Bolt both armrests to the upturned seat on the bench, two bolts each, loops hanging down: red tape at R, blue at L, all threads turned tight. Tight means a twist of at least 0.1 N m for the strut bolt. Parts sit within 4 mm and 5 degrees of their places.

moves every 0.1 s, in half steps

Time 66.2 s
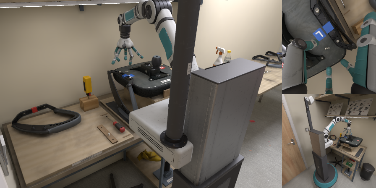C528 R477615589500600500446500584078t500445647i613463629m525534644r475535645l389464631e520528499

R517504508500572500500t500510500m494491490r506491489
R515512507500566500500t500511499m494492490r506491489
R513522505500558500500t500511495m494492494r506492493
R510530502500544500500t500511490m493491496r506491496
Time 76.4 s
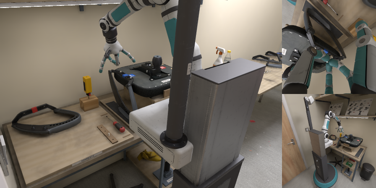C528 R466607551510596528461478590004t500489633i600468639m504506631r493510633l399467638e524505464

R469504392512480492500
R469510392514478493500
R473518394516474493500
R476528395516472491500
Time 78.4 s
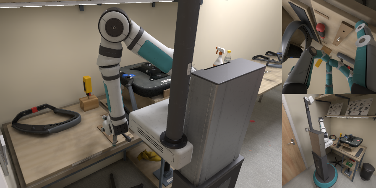C528 R463668483475555580404476487004t500489633i600468639m504506631r493510633l399467638e479532434

Ri501499499l497499498
Ri502499498l496499497
Ri503499498
Ri503499498l496499497
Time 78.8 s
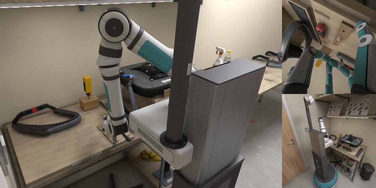C528 R463668483475555580404476487004t500489633i602467637m504506631r493510633l396466636e479532434

Ri504499497l496499497
hold
Rl497499497
Ri503499498l497499498
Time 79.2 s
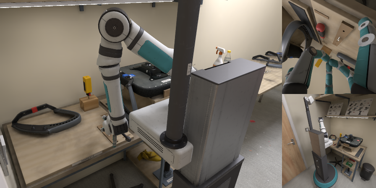C528 R463668483475555580404476487004t500489633i605466635m504506631r493510633l392465632e479532434

hold
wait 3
R502500502
hold
hold
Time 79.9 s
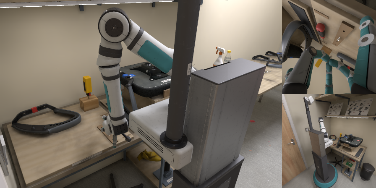C528 R463668484475555580404476487004t500489633i608465633m504506631r493510633l390464631e479532434

hold
Ri501500499l499500499
hold
hold
Ri501500499l499500499
hold
Ri501499499l499499499
Ri501499499
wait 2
R509510498500504500500
R515524497502510500500
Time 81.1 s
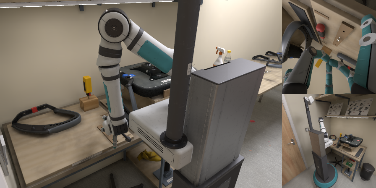C528 R464669484476555580404476488004t500489633i610464631m504506631r493510633l388463629e478533433

R515540495502510498500
R511548496502508498500
R506552501
R501550504500502500500
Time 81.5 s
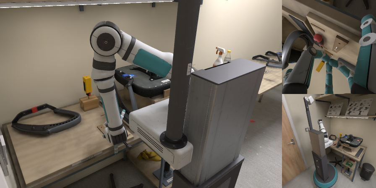C528 R466679483481554582403477493004t500489633i610464631m504506631r493510633l388463629e471544431

R499540506
R499528506
R497518505
R497510505
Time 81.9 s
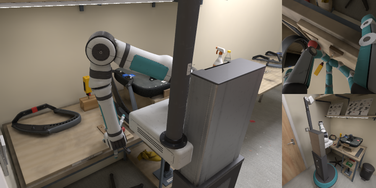C528 R465686484482554582403477493004t500489633i610464631m504506631r493510633l388463629e467551432

hold
hold
hold
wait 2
R503502496
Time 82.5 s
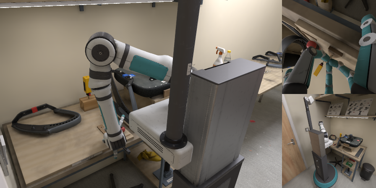C528 R465687485482554582403477493004t500489633i610464631m504506631r493510633l388463629e467552432

R503504495500500502500
R503506496
R502506498
R502506500
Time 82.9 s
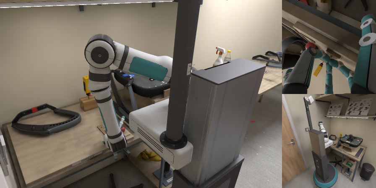C528 R465689484481554582403476493004t500489633i610464631m504506631r493510633l388463629e466553432

R502504500
R504504501
Ri501500499l499500499
R502500498
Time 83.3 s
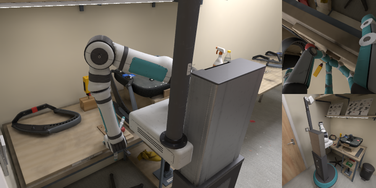C528 R465689484481554582403476493004t500490632i610464631m504506631r492510633l388463629e466554432

R503500496
R503500495i501500499
Ri501500499
hold
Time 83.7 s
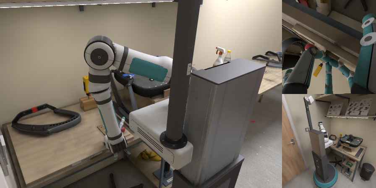C528 R465690483481554582403476493004t500491632i611464630m505507632r492510633l387463628e466555431

R502498498
hold
R502498500
R502496500
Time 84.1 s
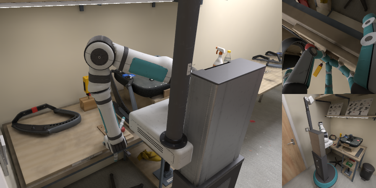C528 R465689483481554582403476493004t500491632i611464630m505507632r492510633l387463628e466555431

R502492500
R502488500
R502486500
R502490500
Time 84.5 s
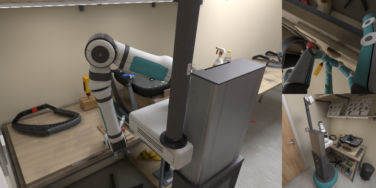C528 R465687483481554582403476493004t500491632i611464630m505507632r492510633l387463628e467552431

R502494500
hold
hold
hold
R502482500
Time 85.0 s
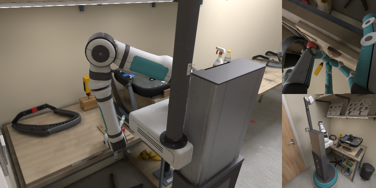C528 R465687483481554582403476493004t500491632i611464630m505507632r492510633l387463628e467552431

R500462498
R500442498498498500500
R498428502495496497500
R494418507489494494500
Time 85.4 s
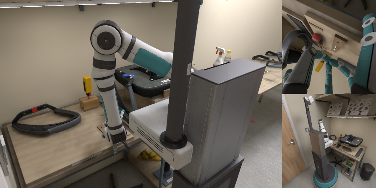C528 R465676483481556581403477492004t500491632i611464630m505507632r492510633l387463628e474539432

R490414510486490491500
R480428520477482483500
R471450533468476477500
R467472544464474476500
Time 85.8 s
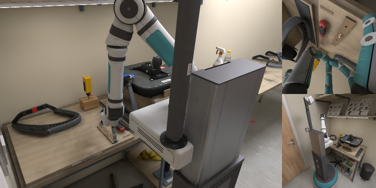C528 R460661487479571567402487483004t500491632i611464630m505507632r492510633l387463628e494517444

R468492547464474476500
R471502543469476479500
R479504532476482487500
R485506523484488491500
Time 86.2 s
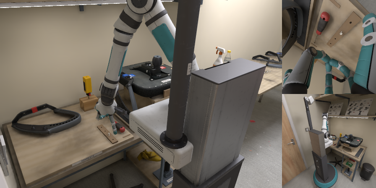C528 R454661495481586547405495470004t500491632i611464630m505507632r492510633l387463628e502512455

R490506520487490491500
R490506520487490491500
R488506520486490491500
R488506520487490491500
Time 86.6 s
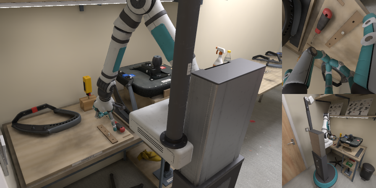C528 R451663500484593534407498463004t500491632i611464630m505507632r492510633l387463628e502514460

R490508520487490493500
R492508519487490491500
R490508518487490491500
R488508518487490493500
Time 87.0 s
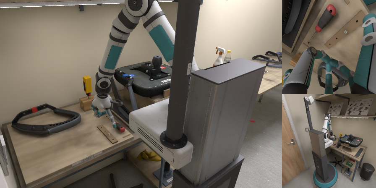C528 R449665503487596526410499457004t500491632i611464630m505507632r492510633l387463628e500516465

R490508518489490494500
R487512522487490491500
R481522531482486488500
R474534540477482485500
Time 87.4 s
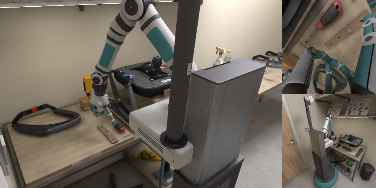C528 R445668508492599515413500451004t500491632i611464630m505507632r492510633l387463628e497522471

R471544541478482487500
R476564536485488493500
R484576527493494496500
R491566516496498497500
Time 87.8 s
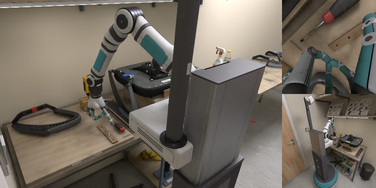C528 R440681516499600500419500442004t500491632i611464630m505507632r492510633l387463628e488537482

R496548507
R500534502
R502524500
R502514502
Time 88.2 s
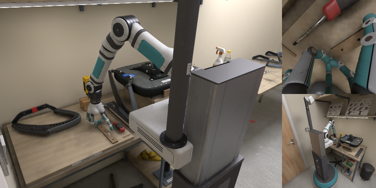C528 R438692518500600499419500441004t500491632i611464630m505507632r492510633l387463628e485544485

R502508500
hold
hold
hold
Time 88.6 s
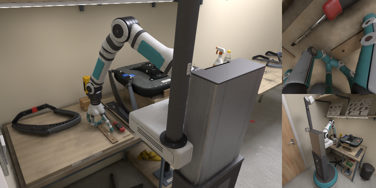C528 R438693518500600500419500441004t500491631i611464630m505507632r492510633l387463628e485545485

Rt500501499m499499499r501499499
Rt500499500m500501500r500501500
hold
Rt500499500m501501500r499501500
Rt500498500m501501500
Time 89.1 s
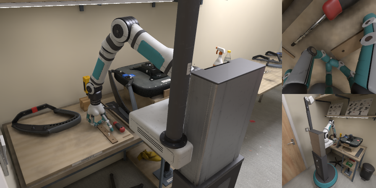C528 R438693518500600500419500441006t500490631i611464630m506507632r492511634l387463628e485545485

Rt500497500m502502500r499502500
Rt500494500i501500500m504506500r497504499
Rt500493501m505507501r497505499
Rr498503499l500500501
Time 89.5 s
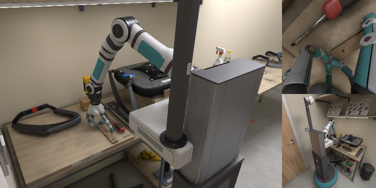C528 R438693518500600500419500441013t500486631i612464629m508510631r490513633l387463628e485545485

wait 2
Rt500499500m500501500
Ri500499500
hold
R502496500
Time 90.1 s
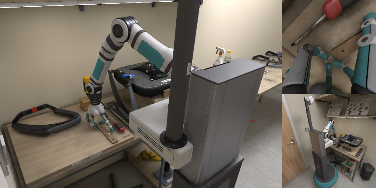C528 R438693518500600500419500441022t500481632i613463629m511515633r489515632l387463629e485545485

R502492500
R502480500
R502466500
R499444504
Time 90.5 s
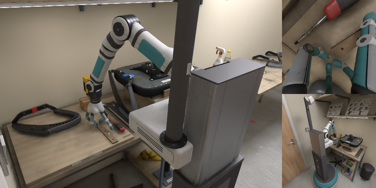C528 R438689518500600500419500441022t500481632i612463629m511515633r489515632l387463629e486542484

R496420509
R496418511
R494432509
R494450507
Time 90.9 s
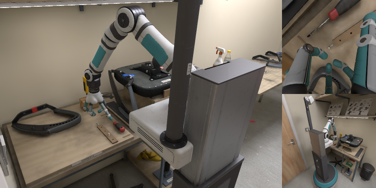C528 R437673520500600500419500441022t500481632i612463629m511515633r489515632l387463629e491533481

R496466507
R499482504
R502492500
hold
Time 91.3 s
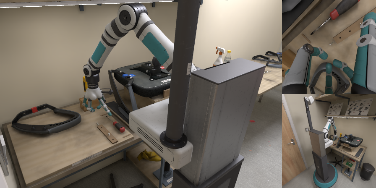C528 R436669521500600500419500441022t500481632i612463629m511515633r489515632l387463629e492531480

hold
hold
Rt500495504m503504504r498504504
Rt500479513m513518514r487519514
R502498500t500457517m525535517r475535517
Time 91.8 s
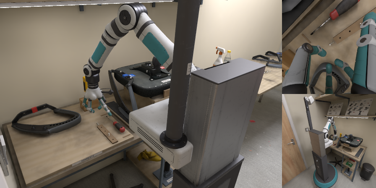C528 R436669521500600500419500441044t500469641i612463629m517524641r483524641l387463629e492531480

Rt500444511m534547511r466547511
Rt500452503m530542502r470542502
Rt500468497m520527497r480527497
Rm510513496
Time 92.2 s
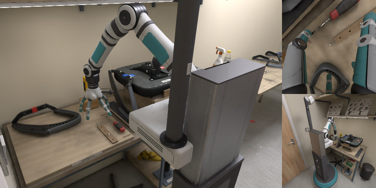C528 R436669521500600500419500441157t500413648i612463629m551570648r449570648l387463629e492531480

Rr496505498
Rt500500499m501501499r499501499
R495492495500508500500t500507500m498497500r502497500
R484486489500518500500t500510500m496494500r504494500
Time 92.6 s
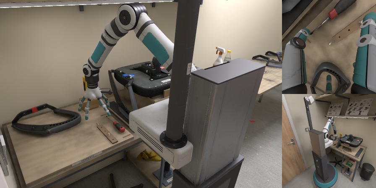C528 R435668520500600500417500445157t500415647i612463629m551570647r449570647l387463629e492531480

R471480482502532500500t500512500m494492500r506492500
R460474478502544500500t500509499m494492499r506492499
R449472471500554502500t500506499m494492499r506492499
R445474468500560502500t500504500m494491500r506492500
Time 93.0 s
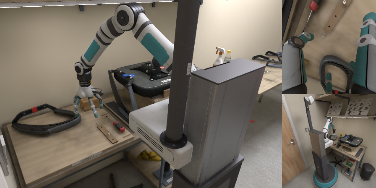C528 R425663515500600500403500477133t500426646i612463629m544560646r456560647l387463629e490531476

R442478466500562500500t500505500m493491500r506491500
R442484466500564500500t500506500m493491500r507491500
R442490466500564500500t500507500m493491500r507491500
R443494468500564502500t500507500m493490500r507491500
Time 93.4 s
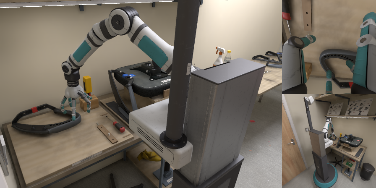C528 R413660509501600500402501519114t500432646i612463629m537551646r463551647l387463629e485534472

R441500468500564502500t500508500m493490500r507490500
R444506466500564500500t500508500m497496500r503496500
R448508467500558500500t500508500m497496500r503496500
R455510472500550502500t500508500r502498500
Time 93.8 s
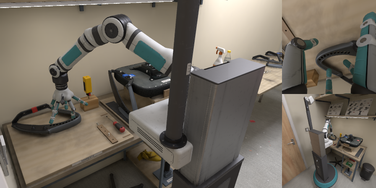C528 R399662501501600500424500565093t500442647i612463629m531543646r469543647l387463629e478541469

R465510481500540502500t500504500
R475508485500530502500t500505500
R482506488500522500500t500504500i500501500m497497500r502496500
R489502492500514500500t500501500m499500500r500499500
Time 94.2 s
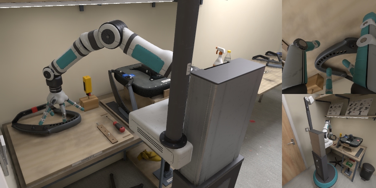C528 R393664498501600500440500580085t500448647i612463630m529541647r471541647l387463629e474547467

R497502495502506502500t500501500i501500499m500501500
R500498498502502502500m501501500
Rt500501500
hold
hold
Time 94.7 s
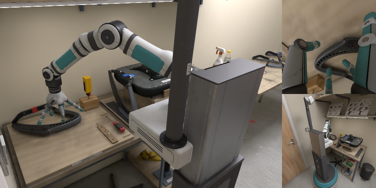C528 R393664498500600501441499581086t500449647i613463629m530541646r470541647l387463629e474547467

R494508507t500502500m499498500r502498500
R485520515498502500500t500505500m497496500r503496500
R475536521
R472548525t500501500m500499500r500499500
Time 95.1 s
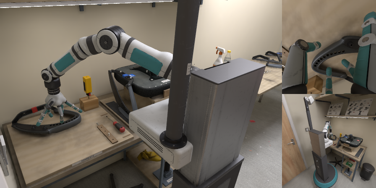C528 R389669500501600500442501581079t500453647i613463629m528539647r472538647l387463629e471554469

R475558521500502502500t500509498i498501502m496493498r505493498l501501501
R480560516t500502500i499500500m499499500r501499500l500501500
R490552510t500506499i499500501m497496499r504496499
R497538505t500498501i501500499m501501501r499502501l499499499
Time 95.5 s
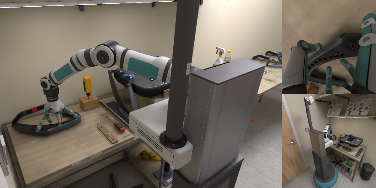C528 R384682504500600499443501582071t500457646i612464630m526536646r475535646l388464630e467569472

R500524502
R502514500t500497501
R502506498
hold
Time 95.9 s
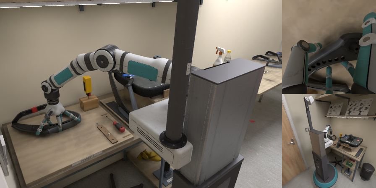C528 R384686505500600499442500582073t500456647i613464629m526536647r474536647l387463629e467573472

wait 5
R502496498
hold
hold
hold
Rt500504500m498497500r502497500
Rt500508500m496494500r504494500
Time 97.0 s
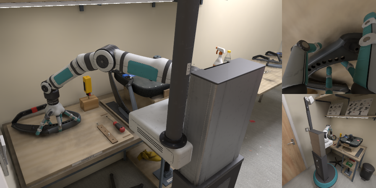C528 R384686505500600500442500582073t500456647i613464629m526536647r474536647l387463629e467573472

Rt500511500m494492500r506491500
Rt500511500m493490500r507490500
Rt500505498m497496498r502496498
Rt500517492i496501504m492488494r507490494l503501503
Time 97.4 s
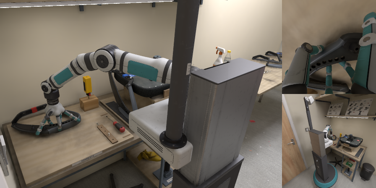C528 R384686505500600500443500582055t500464648i613464629m521532648r481527647l387463629e467573472

Rt500528485i494502505m487479488r512483489l506502505
Rt500530483m486476487r513482489l507503506
R502494500t500529484i494502505m489473487r511484491l506502505
Rt500529484i494502505m494474489r510483491l506502505
